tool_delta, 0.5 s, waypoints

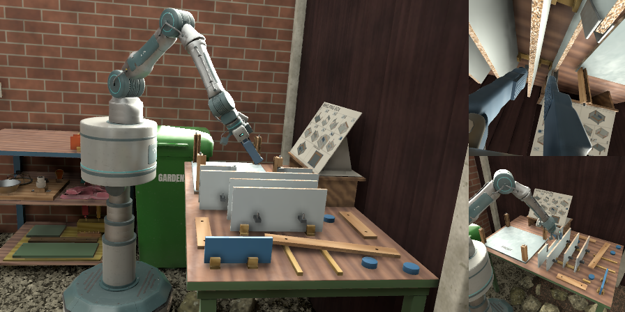R 108 346 1463, 58 81 9, -12 -3 99, 36. Base. Camera 1312, 2 23 97, 100 -7 0

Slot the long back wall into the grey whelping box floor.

R502476511502494498500 B500500500
